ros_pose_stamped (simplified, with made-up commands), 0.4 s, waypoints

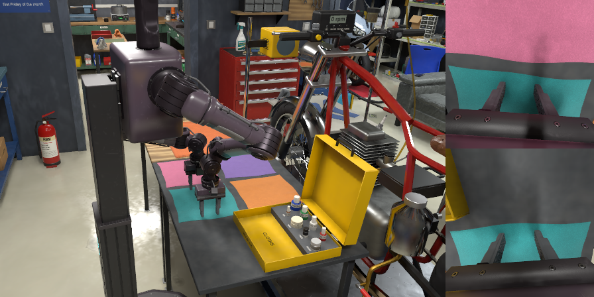R 255 -25 19, 0 0 -100, -99 12 0, 51. L 280 179 19, 0 1 -100, 99 -12 0, 50. Base. Camera -234 -1225 897, 37 83 -42, 92 -40 2
right_pose: {position: {x: 0.2550, y: -0.0253, z: 0.0189}, orientation: {x: 0.663, y: -0.748, z: 0.000, w: 0.001}}
right_gripper: {position: 0.0511}
left_pose: {position: {x: 0.2798, y: 0.1792, z: 0.0195}, orientation: {x: -0.749, y: -0.663, z: -0.002, w: 0.002}}
left_gripper: {position: 0.0498}
base: {forward: 0.0000, left: 0.0000, turn_left: 0.000}

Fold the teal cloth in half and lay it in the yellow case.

right_pose: {position: {x: 0.2553, y: -0.0257, z: 0.0134}, orientation: {x: 0.663, y: -0.749, z: 0.000, w: 0.000}}
left_pose: {position: {x: 0.2791, y: 0.1784, z: 0.0147}, orientation: {x: -0.748, y: -0.663, z: -0.003, w: 0.000}}
